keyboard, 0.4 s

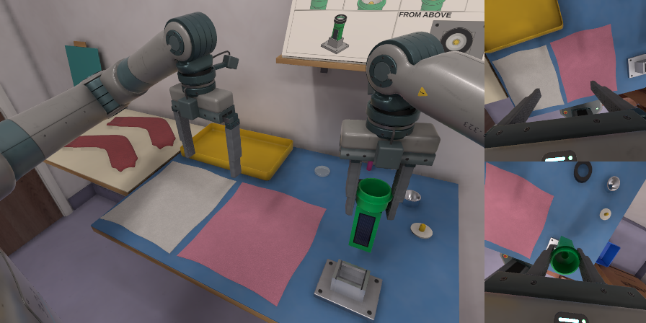R 200 395 385, 0 100 0, 97 0 -25, 57. L -97 374 538, 0 100 0, 79 0 -61, 128. Base. Camera 560, -4 58 81, 100 8 0

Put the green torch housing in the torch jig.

R> a25 f3 s42 x10
